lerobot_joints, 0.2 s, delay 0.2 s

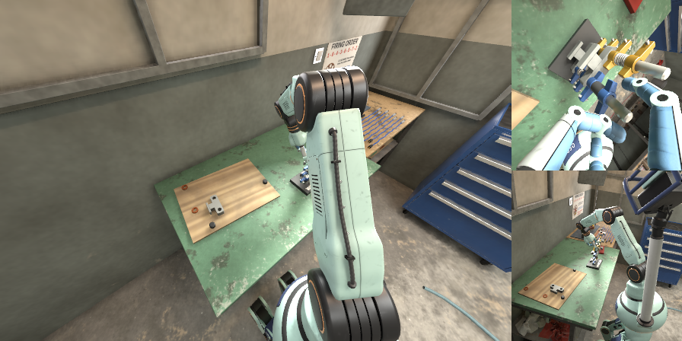R joints 33 31 85 -24 69 142, 352 -373 192, -40 -28 -87, -86 -20 47, 67, tips 0 28 102, 46 22 147, -39 21 147. Torso joints 241. Base. Head -37 47. Camera 38 162 709, 55 -42 -73, -61 -80 0
{"j1.pos": 33.1, "j2.pos": 31.1, "j3.pos": 84.9, "j4.pos": -23.8, "j5.pos": 69.5, "j6.pos": 142.0, "grip.pos": 47, "thumb_x.pos": 0.0, "thumb_y.pos": 28.4, "thumb_z.pos": 102.5, "index_x.pos": 46.3, "index_y.pos": 22.4, "index_z.pos": 147.2, "middle_x.pos": -38.7, "middle_y.pos": 21.0, "middle_z.pos": 147.4, "t1.pos": 241.2, "forward.pos": 0.0, "left.pos": 0.0, "turn_left.pos": 0.0, "pan.pos": -37.3, "tilt.pos": 46.7}

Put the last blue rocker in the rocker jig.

{"j1.pos": 35.3, "j2.pos": 37.5, "j3.pos": 73.3, "j4.pos": -18.1, "j5.pos": 80.6, "j6.pos": 152.3, "grip.pos": 36, "thumb_x.pos": 0.0, "thumb_y.pos": 28.3, "thumb_z.pos": 102.8, "index_x.pos": 46.3, "index_y.pos": 23.0, "index_z.pos": 147.3, "middle_x.pos": -30.1, "middle_y.pos": 19.3, "middle_z.pos": 146.3, "t1.pos": 241.2, "forward.pos": 0.0, "left.pos": 0.0, "turn_left.pos": 0.0, "pan.pos": -37.3, "tilt.pos": 46.7}
